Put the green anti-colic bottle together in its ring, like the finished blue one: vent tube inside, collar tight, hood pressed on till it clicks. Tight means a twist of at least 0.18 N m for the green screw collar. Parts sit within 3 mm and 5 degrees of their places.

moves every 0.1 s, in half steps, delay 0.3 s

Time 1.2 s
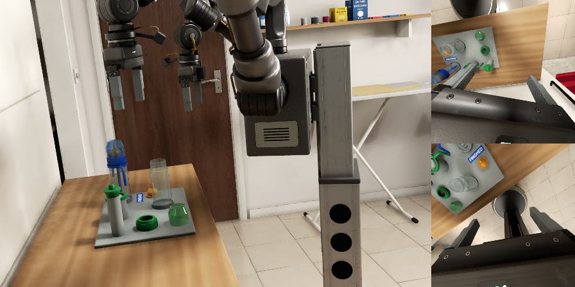C512 R477554624500600500522500598110e484473687 L447534525500600500478500402110e508462502

hold
R500496500 L500494500
R500482500e500482500 L500482500e500482500
R500466500e500464500 L500466500e500464500
R502450501e502452501 L502452501e500452500
R502442501e506448502 L502442501e503448507
R500446500e504450501 L502446501e502452504
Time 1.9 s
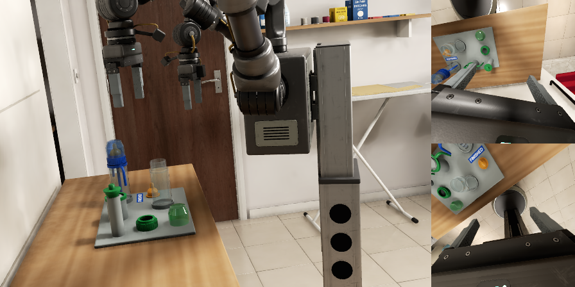C512 R476553624500600500522500598110e485472687 L447532524500600500478500402110e508461502

R500452500e500454500 L500452500e502454501
R500456500e500456500 L500456500e500456500
R500456500e500456500 L498454499e500456500
R500460500e497458501 L500458500e498458499
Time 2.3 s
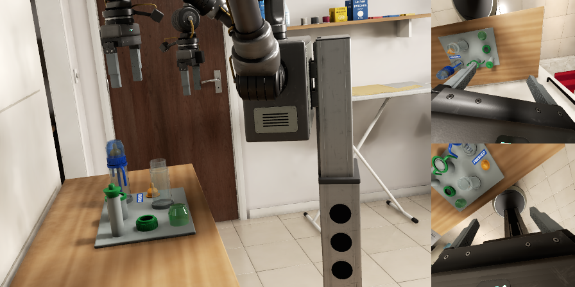C512 R477542624500600500522500598110e485462687 L447521525500600500478500402110e508451503

R502468501e493462500 L502468501e496462492
R502482501e493476500 L502484501e497476491
L500496500
hold
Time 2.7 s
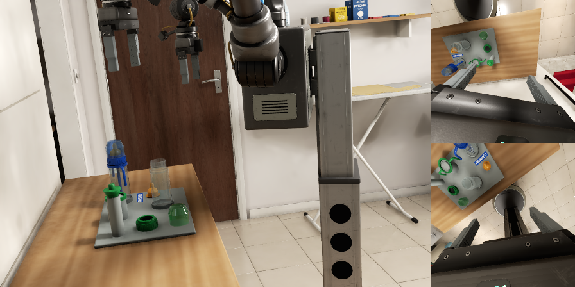C512 R477532624500600500522500598110e485453687 L447512524500600500478500402110e508442503

hold
hold
hold
B500500502
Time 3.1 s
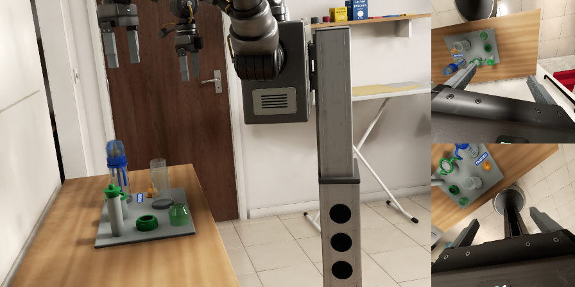C512 R477531624500600500522500598110e484450687 L447511524500600500478500402110e508439501

B500500509
B500500520
L501500498 B500500532
B500500542
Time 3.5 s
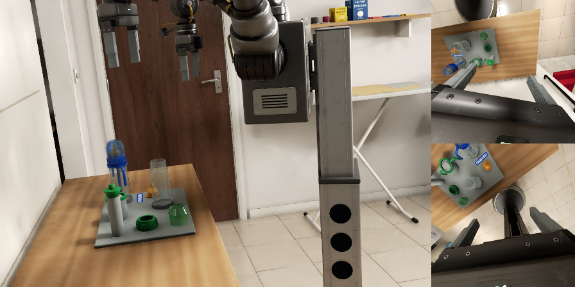C512 R477531624500600500522500598110e484450687 L447511524500600500478500402110e508439501

B500500551
R499500497 L504500498 B500500559
B500500567
R501500498 B500500572
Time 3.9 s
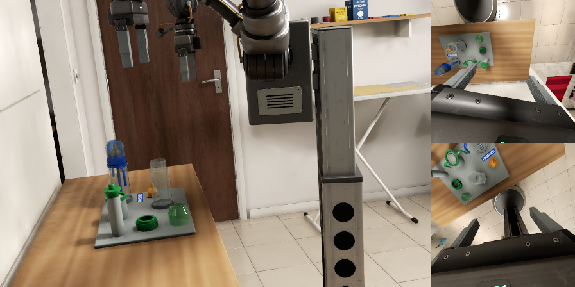C512 R476531618500600500513500599110e478450680 L455511516500600500487500401110e518439498

L501498498 B500500577
B500500579
B500500580
B500500580
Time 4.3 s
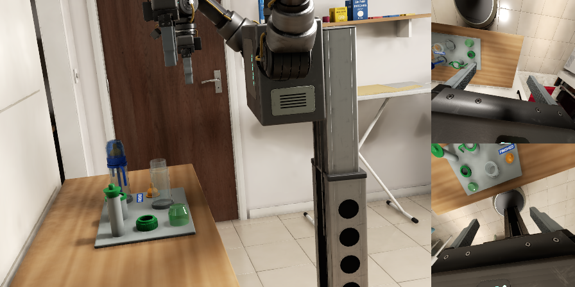C512 R477531600500600500491500600110e467450664 L480511496500600500509500400110e541439493

B500500578
B500500573
B500500570
B500500563
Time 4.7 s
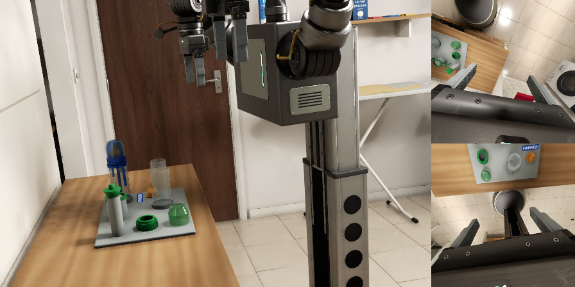C512 R482531584500600500471500596110e458450642 L506511482500600500529500404110e570439493

B500500554
B500500545
B500500536
R496500502 L496500502 B500500525
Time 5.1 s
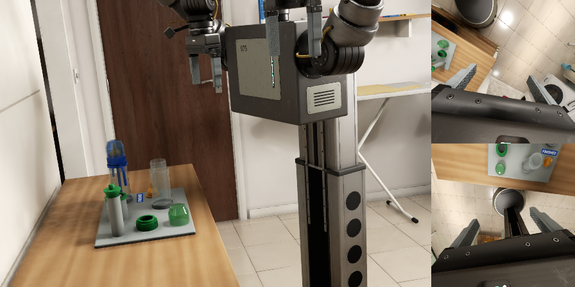C512 R491531568500600500450500586110e454450621 L537511475500600500550500414110e595439499

B500500513
R496500502 L494500501
hold
hold
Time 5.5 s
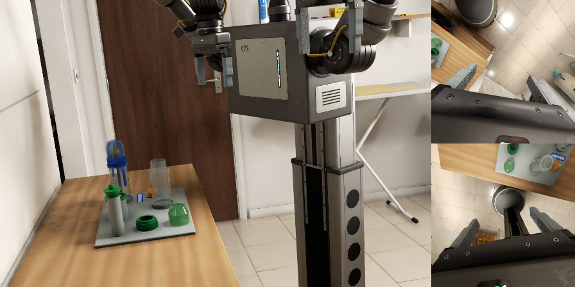C512 R495531562500600500442500581110e454450610 L550511474500600500558500419110e608439504

hold
hold
R481504504500510500500 L513504494499508509500
R457512507500522500465 L521508490499518516500
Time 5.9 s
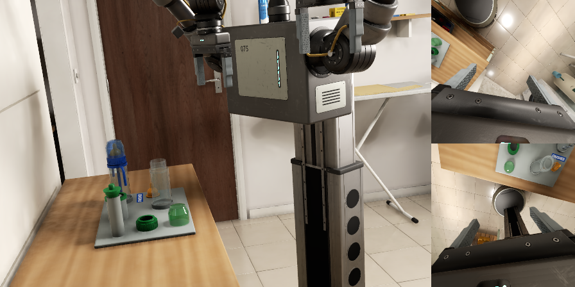C512 R495531562500600500441500581110e454450609 L550511474500600500559500419110e608439504

R437524511500532500500 L527512489499526523500
R430536511500538500500e458518527 L525516488497528527500
R422544513500540500500e460514531 L521520490497530527500
R422544513500542500500e460518528 L513522492495530526500
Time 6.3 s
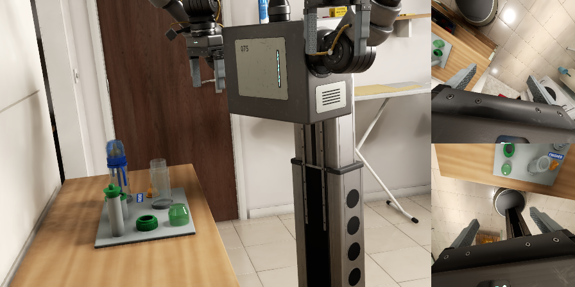C512 R490533563500600500449500586110e451451611 L553512473493600500552504415110e614442503

R422546513500542500500 L506524494493532524500
R423548514500542500500 L498524496492532523500
R423550514499540502500 L494522498492532523500
R423550514499540502500 L488522499492532523500
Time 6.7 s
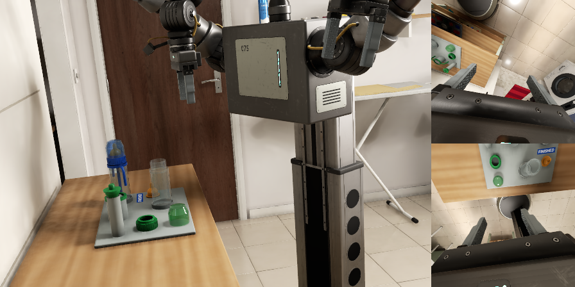C512 R477540565500600500472500596075e442455616 L557515471476597501534509406110e630455500

R425550512500542500500 L484524502490534522500
R427550512500542500500 L481522504490532522500
R427552512502542501500 L477522506488532521500
R426554513501542503500 L474522507488534521500
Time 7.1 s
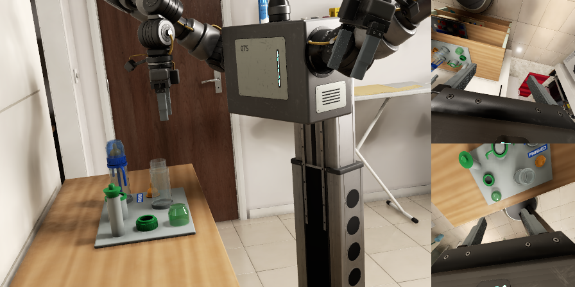C512 R459551568500600500504500600075e433463621 L555521470459591503508507401110e640469496

R427554512499540502500 L473520508488534521500
R429556513499540502500 L471520512488532521500
R430556511500542500500 L468520512487532520500
R432558512500542500500 L468520512487532520500
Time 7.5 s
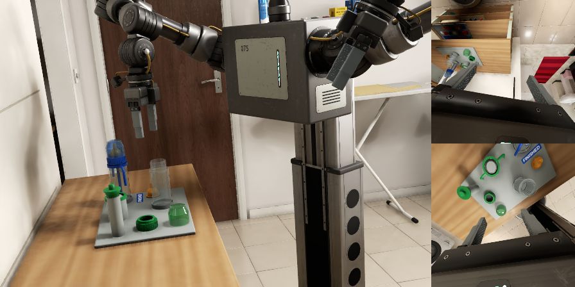C512 R445562571500600500533500594075e425472625 L551525471447584507484498401110e644483491

R433560511500542500500 L469520513487532520500
R436562510499540502500 L468520515487532520500
R440564511499540502500e483546508 L469522518488532521500
R447564511499538502500e486542507 L469524518487532523500
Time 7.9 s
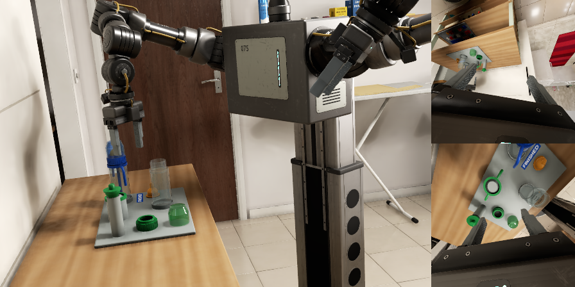C512 R431574573500600500559499581075e419482628 L544529474437577513463486408110e645493487

R461558508500534500500 L472526517487532523500
R476546503500526500500 L473526518487530523500
R490528501500514500500 L479526517490526522500
R497512501499506502500 L484522513492520519500
